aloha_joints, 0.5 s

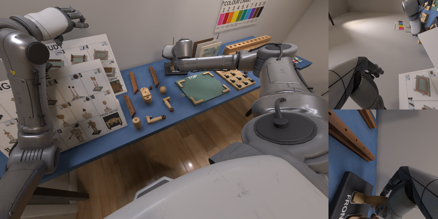R joints 55 72 -69 103 21 -48 24, 759 -417 85, 45 -57 -69, 80 60 4, 10, tips 16 32 134, 17 67 135, 7 48 68, -11 46 60. L joints 52 15 -13 115 31 -72 -35, 734 45 318, 84 -10 -53, -16 89 -42, 104, tips 9 10 133, 25 -112 135, 7 -113 135, -11 -113 131. Torso joints 576. Base. Head -27 52. Camera 123 -36 507, 54 -28 -79, -45 -89 0
[0.904, 0.258, -0.225, 2.004, 0.538, -1.258, -0.604, 1.00, 0.009, 0.010, 0.133, 0.025, -0.112, 0.135, 0.007, -0.113, 0.135, -0.011, -0.113, 0.131, 0.966, 1.250, -1.206, 1.796, 0.359, -0.835, 0.416, 0.10, 0.016, 0.032, 0.134, 0.017, 0.067, 0.135, 0.007, 0.048, 0.068, -0.011, 0.046, 0.060, 0.576, 0.000, 0.000, 0.000, -0.471, 0.908]

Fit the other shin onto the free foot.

[0.904, 0.258, -0.225, 2.004, 0.538, -1.258, -0.604, 1.00, 0.009, 0.010, 0.133, 0.025, -0.112, 0.135, 0.007, -0.113, 0.135, -0.011, -0.113, 0.131, 0.977, 1.279, -1.187, 1.887, 0.373, -0.910, 0.447, 0.14, 0.015, 0.028, 0.134, 0.017, 0.072, 0.136, 0.007, 0.049, 0.069, -0.011, 0.045, 0.061, 0.576, 0.000, 0.000, 0.000, -0.471, 0.908]
